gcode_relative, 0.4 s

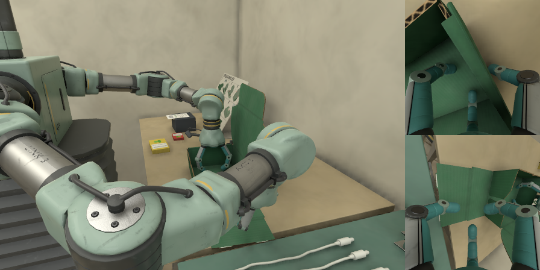R 510 -266 75, -4 56 -83, 50 73 47, 47, tips 0 -33 136, 26 15 133, -26 15 133. L 546 68 15, 0 2 -100, 11 99 2, 66, tips 0 41 143, 35 -21 144, -35 -20 143. Base. Camera 287 -734 441, 26 90 -34, 96 -28 -3

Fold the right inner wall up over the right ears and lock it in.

T1 G91 G1 X0.9 Y-15.8 Z-27.8 A-12.7 B-6.6 C12.3 S47.7
T1 M100 (thumb) 0.0 1.2 -0.9
T2 G91 G1 X0.0 Y0.0 Z0.0 A0.0 B0.0 C0.0 S70.7
T2 M100 (middle) -1.2 -0.7 1.0
